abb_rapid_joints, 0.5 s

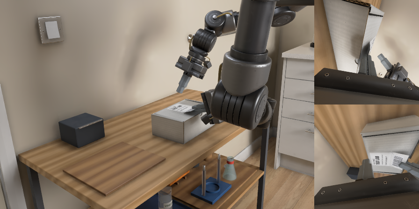R joints 56 9 -72 60 -53 -22 14, 601 8 939, 21 43 -88, -93 -20 -31, 0. L joints 8 5 -72 76 61 -21 -65, 486 36 897, 94 -6 -33, 33 7 94, 0. Torso joints 945. Base. Camera -248 773 1265, 75 -58 -32, -62 -79 -4
T_ROB_R: MoveAbsJ [55.6,8.6,-71.9,60.5,-52.9,-21.6,14.3], vmax, fine, tool0;
T_ROB_R: g_MoveTo 0.0;
T_ROB_L: MoveAbsJ [8.1,4.7,-72.2,76.3,60.7,-20.5,-65.5], vmax, fine, tool0;
T_ROB_L: g_MoveTo 0.1;
Set_torso [945.1];
Set_base [0.0,0.0,0.0];

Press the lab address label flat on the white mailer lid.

T_ROB_R: MoveAbsJ [54.0,0.4,-74.5,50.3,-48.1,-21.2,10.9], vmax, fine, tool0;
T_ROB_L: MoveAbsJ [8.1,4.7,-72.2,76.3,60.7,-20.6,-65.5], vmax, fine, tool0;
Set_base [-0.1,0.0,0.0];
